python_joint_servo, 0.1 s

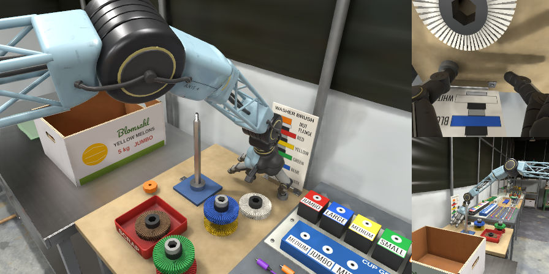R joints 3 80 23 56 -28 30 -89, 1002 144 33, 31 14 -94, -33 94 3, 88, tips 0 -57 176, 30 124 157, 0 54 178, -30 124 157. Torso joints 632. Camera 441 -408 664, 44 74 -51, 86 -51 0
arm.servo_j([0.056, 1.389, 0.394, 0.970, -0.482, 0.521, -1.553])
arm.gripper.move(0.088)
arm.move_thumb(0.000, -0.057, 0.176)
arm.move_index(0.030, 0.124, 0.157)
arm.move_middle(0.000, 0.054, 0.178)
arm.move_ring(-0.030, 0.124, 0.157)
torso.move(0.632)

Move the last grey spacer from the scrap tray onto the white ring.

arm.servo_j([0.041, 1.374, 0.383, 1.007, -0.481, 0.500, -1.526])
arm.move_middle(0.000, 0.055, 0.178)
arm.move_ring(-0.030, 0.125, 0.157)
